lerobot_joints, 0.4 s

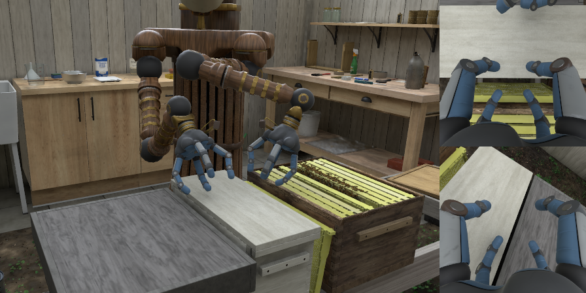R joints -23 42 -14 91 17 -87 105, 777 260 836, 48 52 -71, 53 -81 -24, 127, tips 0 -74 179, 76 0 179, 0 73 179, -47 0 177. L joints -23 100 101 119 -74 -99 -6, 619 416 823, 36 -35 -86, -6 -93 35, 83, tips 0 52 179, 51 0 179, 0 -51 179, -51 0 179. Torso joints 119. Camera 1973 601 1319, -93 -24 -28, -25 97 2
{"right_j1.pos": -22.9, "right_j2.pos": 42.4, "right_j3.pos": -13.7, "right_j4.pos": 91.1, "right_j5.pos": 16.6, "right_j6.pos": -87.1, "right_j7.pos": 105.1, "right_grip.pos": 65, "right_thumb_x.pos": 0.0, "right_thumb_y.pos": -73.8, "right_thumb_z.pos": 179.4, "right_index_x.pos": 75.5, "right_index_y.pos": -0.3, "right_index_z.pos": 179.3, "right_middle_x.pos": 0.0, "right_middle_y.pos": 72.8, "right_middle_z.pos": 179.1, "right_ring_x.pos": -47.3, "right_ring_y.pos": -0.1, "right_ring_z.pos": 176.7, "left_j1.pos": -22.6, "left_j2.pos": 100.4, "left_j3.pos": 100.6, "left_j4.pos": 118.8, "left_j5.pos": -74.1, "left_j6.pos": -98.8, "left_j7.pos": -5.6, "left_grip.pos": 42, "left_thumb_x.pos": 0.0, "left_thumb_y.pos": 51.9, "left_thumb_z.pos": 178.9, "left_index_x.pos": 50.7, "left_index_y.pos": 0.3, "left_index_z.pos": 179.3, "left_middle_x.pos": 0.0, "left_middle_y.pos": -50.6, "left_middle_z.pos": 178.9, "left_ring_x.pos": -50.7, "left_ring_y.pos": 0.4, "left_ring_z.pos": 179.2, "t1.pos": 118.6}

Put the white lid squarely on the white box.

{"right_j1.pos": -19.2, "right_j2.pos": 43.0, "right_j3.pos": -11.9, "right_j4.pos": 100.6, "right_j5.pos": 19.7, "right_j6.pos": -97.5, "right_j7.pos": 104.0, "right_grip.pos": 66, "right_thumb_x.pos": 0.0, "right_thumb_y.pos": -74.4, "right_thumb_z.pos": 179.4, "right_index_x.pos": 73.9, "right_index_y.pos": -0.3, "right_index_z.pos": 179.1, "right_middle_x.pos": 0.2, "right_middle_y.pos": 74.3, "right_middle_z.pos": 179.0, "right_ring_x.pos": -74.3, "right_ring_y.pos": -0.1, "right_ring_z.pos": 178.7, "left_j1.pos": -25.2, "left_j2.pos": 106.8, "left_j3.pos": 94.9, "left_j4.pos": 125.3, "left_j5.pos": -82.5, "left_j6.pos": -100.5, "left_j7.pos": -8.4, "left_grip.pos": 66, "left_thumb_x.pos": 0.0, "left_thumb_y.pos": 75.1, "left_thumb_z.pos": 178.9, "left_index_x.pos": 75.2, "left_index_y.pos": 0.3, "left_index_z.pos": 179.3, "left_middle_x.pos": 0.0, "left_middle_y.pos": -74.3, "left_middle_z.pos": 178.9, "left_ring_x.pos": -75.2, "left_ring_y.pos": 0.4, "left_ring_z.pos": 179.3, "t1.pos": 119.5}
